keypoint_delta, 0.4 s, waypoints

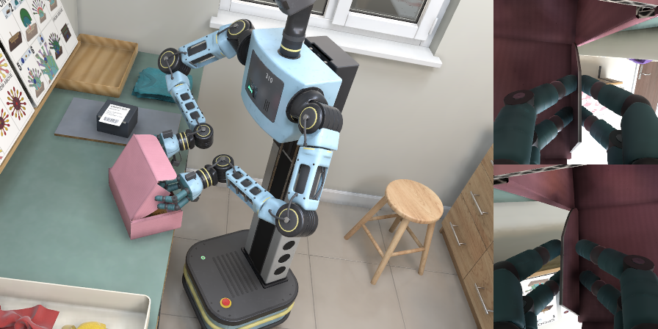R -172 1026 1197, -92 23 -33, 32 -8 -95, 10, tips 18 -19 130, 19 8 128, -19 12 130, -19 -14 131. L -76 1025 1001, -81 23 -54, 57 7 -82, 0, tips 18 8 129, 19 -4 129, -19 -8 130, -19 4 130. Base. Camera 1960, 11 64 76, 98 -18 0

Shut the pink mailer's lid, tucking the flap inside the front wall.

R512503508493500518508498477t500495502i500515503m500511501r500491500 L500501501500501500500501500t500474483i500537467m500539467r500460463 B500500500
